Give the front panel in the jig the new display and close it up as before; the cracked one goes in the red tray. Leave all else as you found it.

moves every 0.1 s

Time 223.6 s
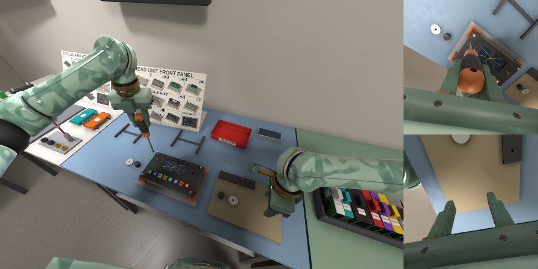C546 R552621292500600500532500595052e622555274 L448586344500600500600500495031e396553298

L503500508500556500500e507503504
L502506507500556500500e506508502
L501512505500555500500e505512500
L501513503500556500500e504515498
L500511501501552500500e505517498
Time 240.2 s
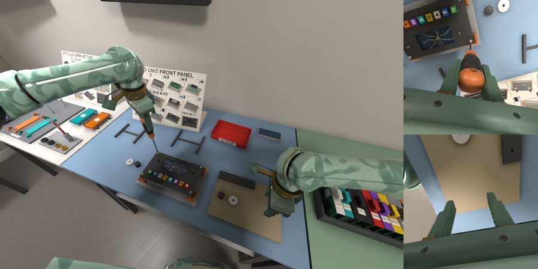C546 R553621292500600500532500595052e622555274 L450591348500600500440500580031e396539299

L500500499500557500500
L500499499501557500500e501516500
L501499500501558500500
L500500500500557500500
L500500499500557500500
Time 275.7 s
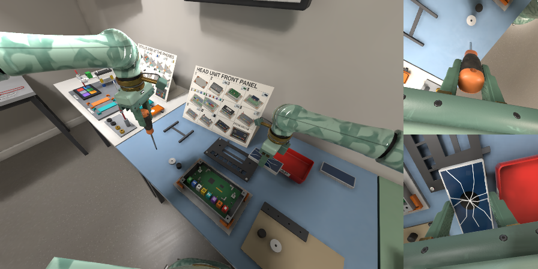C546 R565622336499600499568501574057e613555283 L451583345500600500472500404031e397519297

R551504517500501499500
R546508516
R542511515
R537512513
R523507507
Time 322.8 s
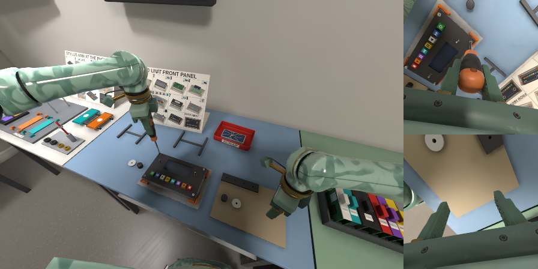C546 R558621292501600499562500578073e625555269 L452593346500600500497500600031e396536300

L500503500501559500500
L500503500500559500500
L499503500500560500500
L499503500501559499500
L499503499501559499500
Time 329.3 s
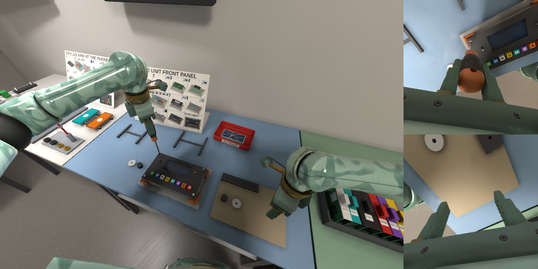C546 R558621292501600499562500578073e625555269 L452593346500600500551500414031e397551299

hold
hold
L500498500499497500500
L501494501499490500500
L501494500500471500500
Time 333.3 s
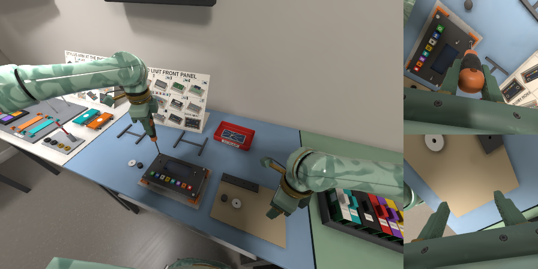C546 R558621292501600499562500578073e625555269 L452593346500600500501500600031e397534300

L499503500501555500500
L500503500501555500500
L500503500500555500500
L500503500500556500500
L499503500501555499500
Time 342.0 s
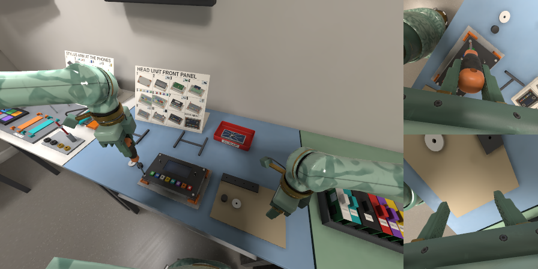C546 R558621292501600499562500578073e625555269 L443591320500600500481500598031e381527284

L500499499500443500500
L500500499500443500500
L500500500500442500500
L500499500500442500500
L500499499500442500500e503486499
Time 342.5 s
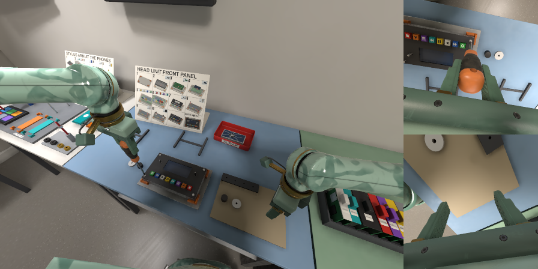C546 R558621292501600499562500578073e625555269 L443591321499600500404499528031e382522284

L500499499500442499500
L500499499500442499500
L500499499499446500500e503496501
L500499500499467500500
hold
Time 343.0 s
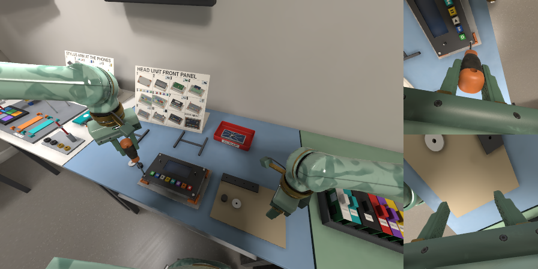C546 R558621292501600499562500578073e625555269 L443591320500600500422500438031e383518283

hold
L500500499500500500500
hold
hold
L499500499
L499501499
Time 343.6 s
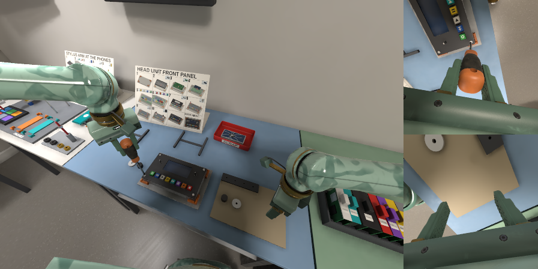C546 R558621292501600499562500578073e625555269 L443591320500600500422500437031e383518283

L499503499501499500500
L499505500501503500500
L500504500500525500500
L500503500500547500500
L500503500501557500500
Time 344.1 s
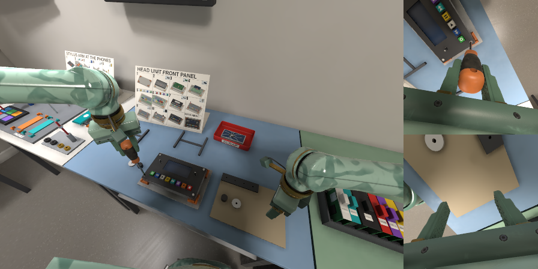C546 R558621292501600499562500578073e625555269 L443593320500600500405500469031e382521284

L499502500501558500500
L499502500501559500500
L500502500501559500500
L500502500501559500500
L500502500501559500500
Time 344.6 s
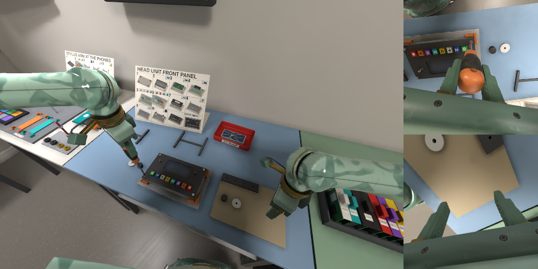C546 R558621292501600499562500578073e625555269 L443593320500600500430500571031e381527284

L500502500501559500500
L500502500501559500500
L500502500501559500500
L499502500501559500500
L499502500501559500500e498508499
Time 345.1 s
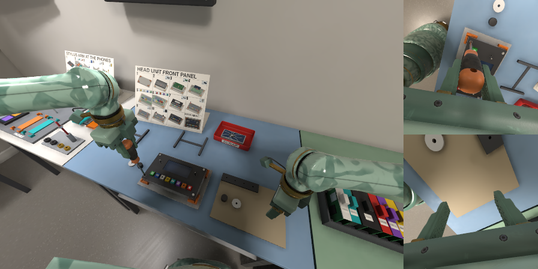C546 R558621292501600499562500578073e625555269 L443593320500600500534500594031e380532284

L500502500501559500500
L500502500501559500500
L500502500501559500500
L499502499501559500500
L499502499501559500500
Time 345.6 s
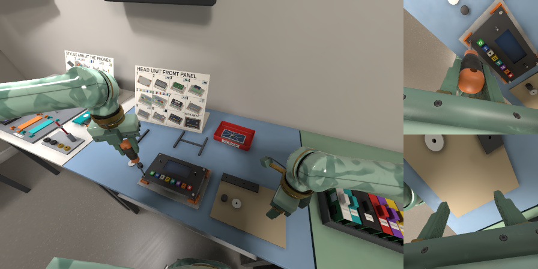C546 R558621292501600499562500578073e625555269 L443593320500600500599500511031e380536284

L499502500500560500500e500507500
L499502500500559500500
L499502500500559500500
L499502499500554500500
L500502500500535500500
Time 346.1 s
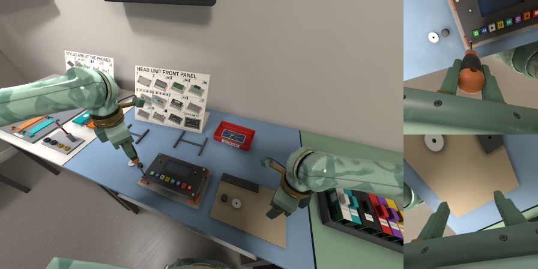C546 R558621292501600499562500578073e625555269 L443593320500600500555500417031e380541284

hold
hold
hold
L500498499500497500500
L500494500500489500500
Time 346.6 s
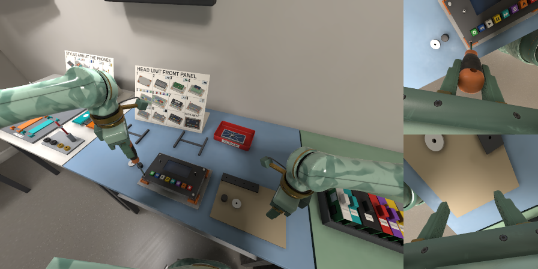C546 R558621292501600499562500578073e626555269 L443592320500600500548500412031e380541284

L501494500500470500500
L501497499500452500500
L501498499500444500500
L500499500499444500500
L500499500499443500500e502488501
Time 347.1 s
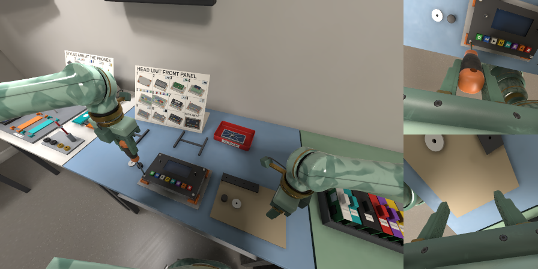C546 R558621292501600499562500578073e626555269 L443591320500600500597500478031e380537284

L500499500500442500500
L500499500500443500500
L500500500500442500500
L500499500500442500500
L500499499499443500500
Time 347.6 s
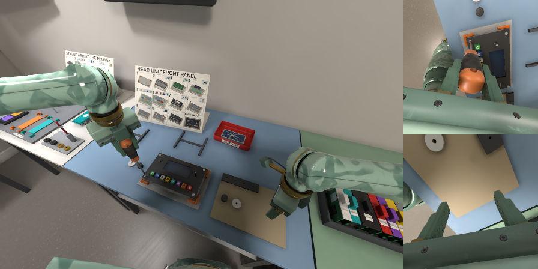C546 R558621292501600499562500578073e626555269 L443591320500600500563499578031e380532283

L500499499499443500500
L500499500500442500500e503488501
L500500500500443500500
L500500500499442500500
L500499500499443500500
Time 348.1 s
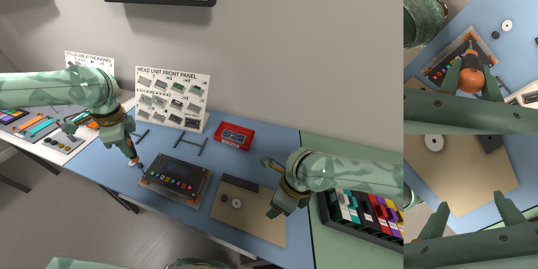C546 R558621292501600499562500578073e625555269 L443592321500600500459500591031e381527284

L500499500500443500500
L500499499500442500500
L499499499500442500500e503487499
L500499499500443500500
L500499499500443500500
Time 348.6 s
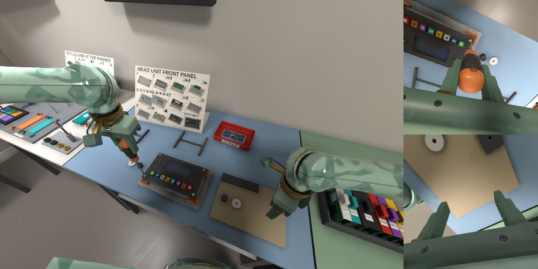C546 R558621292501600499562500578073e626555269 L443591320500600500400500506031e382521283

L500499499499442500500
L500500500500446499500
L500503500500467500500e499501500
L500506499500493500500
L500505500500523500500
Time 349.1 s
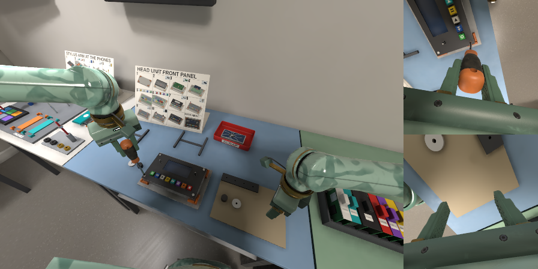C546 R558621292501600499562500578073e625555269 L443593320500600500421500439031e383519283

L500503500501546500500
L499502500501557500500
L499502500501559500500
L499502500501559500500
L500502500501559500500
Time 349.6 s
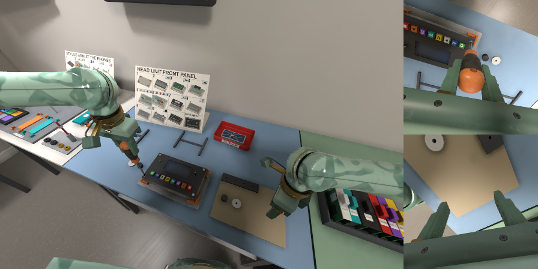C546 R558621292501600499562500578073e625555269 L443593320500600500406500534031e381525283

L500502500501559501500
L500502500501560500500
L499502500501560500500
L500502500501559500500
L500502500501559500500
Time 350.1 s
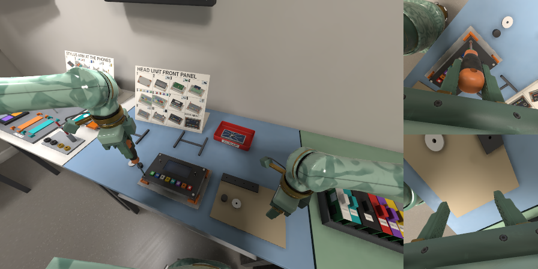C546 R558621292501600499562500578073e625555269 L443593320500600500490500599031e380531284

L500502500501559500500
L499502500501559500500
L499502500501559500500
L499502500501559500500e500506500
L500502500501560500500
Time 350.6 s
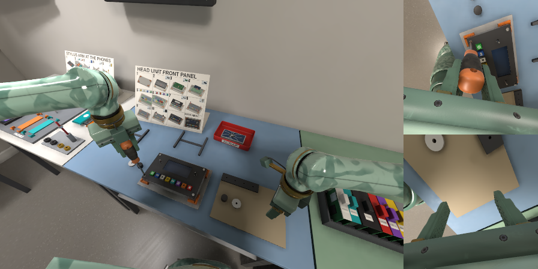C546 R558621292501600499562500578073e625555269 L443593320500600499585500553031e380535284

L500502500501560500500
L499502499501560500500
L499502499501560500500
L499502500500559500500
L499502500500559500500
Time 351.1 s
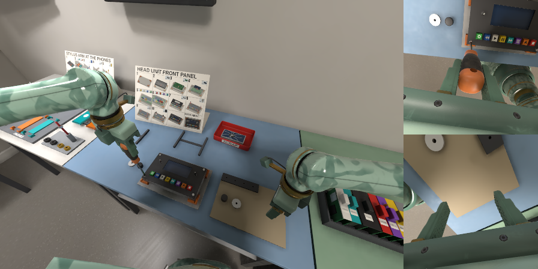C546 R558621292501600499562500578073e625555269 L443593320500600500584500446031e380540284

L499502499500555500500
L499502499500535500500
L500502500500513500500
hold
hold
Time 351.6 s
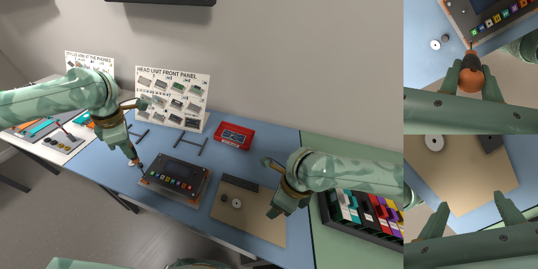C546 R558621292501600499562500578073e625555269 L443593320500600500546500411031e380543284

L500498500500496500500
L501494500500489500500
L501494500500471500500
L501497499500452500500
L500499499500444500500e499487499
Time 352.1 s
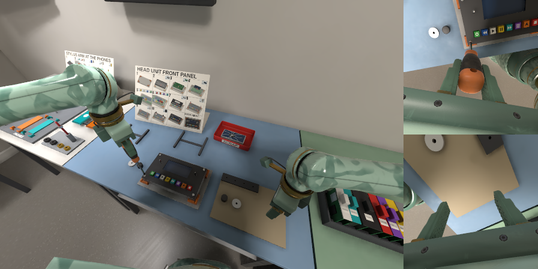C546 R558621292501600499562500578073e625555269 L443591320500600500579500439031e380540284

L500499499500443500500
L500499500499442500500
L500499500499443500500
L500499500500443500500
L501499500500442500500
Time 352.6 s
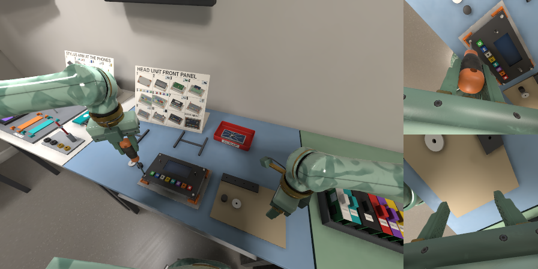C546 R558621292501600499562500578073e625555269 L443591320500600500591500542031e380535284

L500499500499442500500
L500500500499442500500
L500500499500443500500
L500499499500442500500e502487500
L500499500499442500500
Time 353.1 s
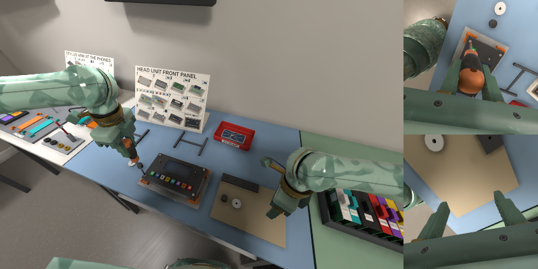C546 R558621292501600499562500578073e626555269 L443592320500600500503500600031e380530283

L500499500499442500500
L500499500500442500500
L500499500500443500500
L500499499500443500500
L499499499499442500500
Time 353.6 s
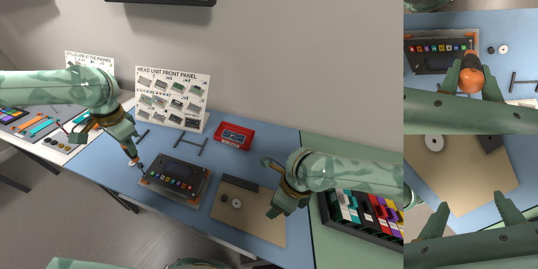C546 R558621292501600499562500578073e625555269 L443592321500600500412500548031e381525284

L500499499499442500500
L500500500500443500500e504487500
L500500499500442500500
L500499499500446500500
L500502499500467500500
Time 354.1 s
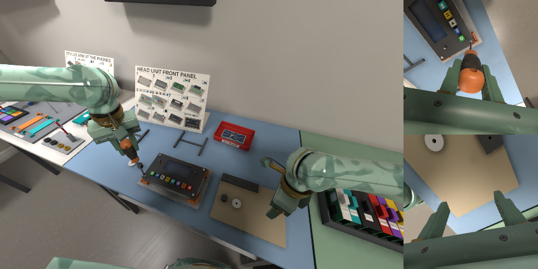C546 R558621292501600499562500578073e625555269 L443592320500600500417500445031e383518283

L500506500500493500500
L500506500500523500500
L499503500501547500500
L499503500501557500500
L499503500500559500500
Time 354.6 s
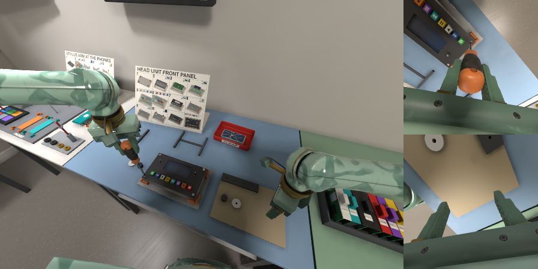C546 R558621292501600499562500578073e625555269 L443593320500600500400500490031e382522284

L499503500500560500500
L500503500501560500500
L500503500501559500500
L499503500501559500500
L499502500501559500500e499508500
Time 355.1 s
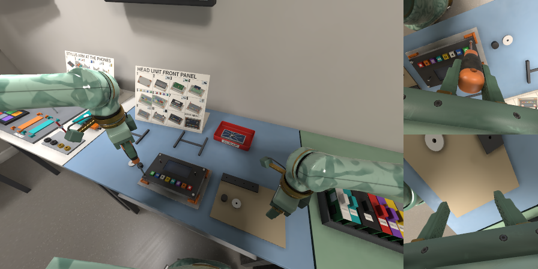C546 R558621292501600499562500578073e625555269 L443593320500600500447500585031e381528284

L500502500501560500500
L500502500501560500500
L499502500501560500500
L499502500501559500500
L499502500501560500500
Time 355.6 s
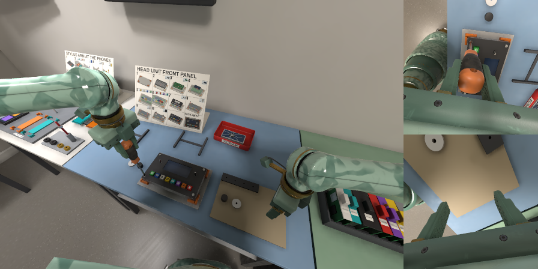C546 R558621292501600499562500578073e625555269 L443593320500600499554500584031e380532284

L499502500501560500500
L499502499501559500500e499507499
L500502499501559500500
L500502500500559500500
L499502500500559500500
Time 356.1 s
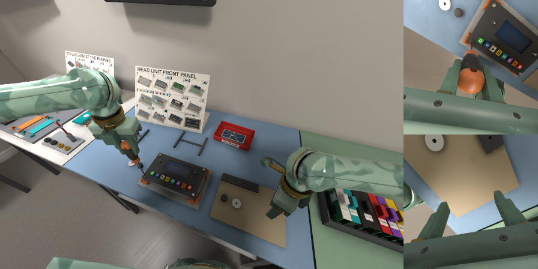C546 R558621292501600499562500578073e625555269 L443593320500600500599500488031e380537284

L499502500500559500500
L499502499500560500500
L499502499500556500500
L499502499500535500500
L499502500500512500500
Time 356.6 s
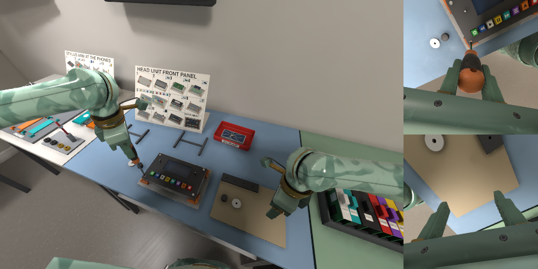C546 R558621292501600499562500578073e625555269 L443593320500600500548500412031e380542284

hold
hold
L500498500500497500500
L501494500500490500500
L501494500500471500500
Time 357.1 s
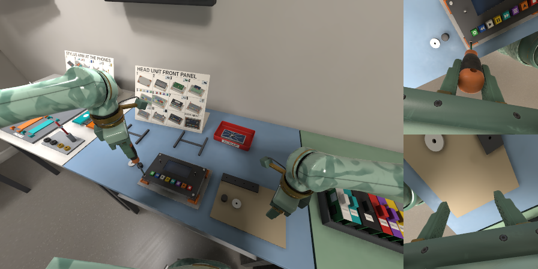C546 R558621292501600499562500578073e626555269 L443592320500600500552500415031e380541284

L501497499500452500500e500488500
L500498499500444500500
L500499500500442500500
L500500500499443500500
L500499500499442500500
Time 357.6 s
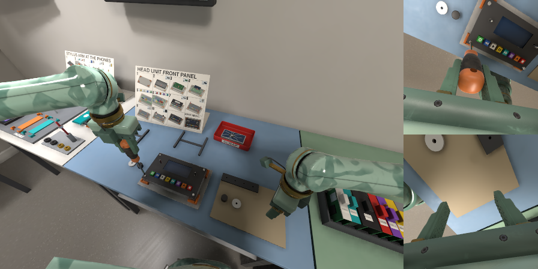C546 R558621292501600499562500578073e625555269 L443592320500600500600500499031e380536284

L500499500500442500500
L500499500500443500500
L500499499500443500500e501489500
L500499500499442500500
L500499500499443500500
